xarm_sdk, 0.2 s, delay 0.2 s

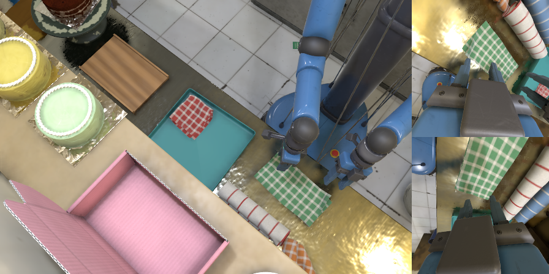R 508 8 939, 18 -1 -98, 83 55 14, 42. L 449 178 935, 52 -4 -85, 46 -83 31, 44. Base. Camera 863 78 2078, -20 -26 -94, -69 73 -5
right.set_servo_cartesian([508.2, 8.5, 938.7, 171.7, 6.2, 122.5])
right.set_gripper_position(383)
left.set_servo_cartesian([448.9, 178.4, 934.6, 159.9, -24.5, 37.5])
left.set_gripper_position(402)
base.move(0.0, 0.0, 0.0)

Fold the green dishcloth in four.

right.set_servo_cartesian([522.3, 26.9, 932.6, 173.6, 7.1, 135.0])
right.set_gripper_position(425)
left.set_servo_cartesian([448.6, 163.3, 926.4, 163.1, -27.4, 29.4])
base.move(0.0, 0.2, 0.0)
